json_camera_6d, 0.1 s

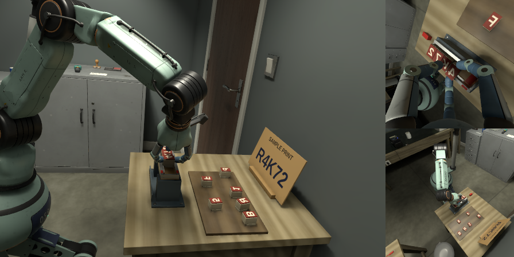R -66 75 758, -20 60 78, 10 80 -59, 32, tips 0 -24 146, 21 12 146, -22 11 147. Base. Camera 458, 12 -93 -35
{"arm": {"position": [-0.066, 0.075, 0.758], "rotation": [0.976, 0.041, 0.216, 0.098, 0.800, -0.591], "gripper": 0.032, "thumb": [0.000, -0.024, 0.146], "index": [0.021, 0.012, 0.146], "middle": [-0.022, 0.011, 0.147]}, "base": [0.000, 0.000, 0.000]}

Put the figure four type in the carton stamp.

{"arm": {"position": [-0.067, 0.078, 0.762], "rotation": [0.976, 0.039, 0.216, 0.099, 0.800, -0.591], "gripper": 0.018, "thumb": [0.000, -0.024, 0.147], "index": [0.007, 0.010, 0.141], "middle": [-0.007, 0.010, 0.142]}, "base": [0.000, 0.000, 0.000]}
